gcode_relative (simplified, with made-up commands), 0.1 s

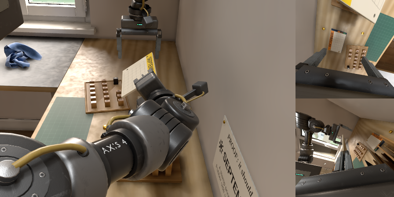R 495 -8 289, -18 98 -11, 59 2 -81, 4. L 458 236 248, 0 0 -100, -100 -8 0, 110. Base. Camera 484 -581 602, 1 84 -54, 100 1 4

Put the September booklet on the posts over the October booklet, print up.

T1 G91 G1 X-3.1 Y3.2 Z-0.4 A-0.3 B3.9 C0.4 S0.0
T2 G91 G1 X-5.7 Y-9.5 Z15.0 A0.0 B-0.1 C0.2 S110.0
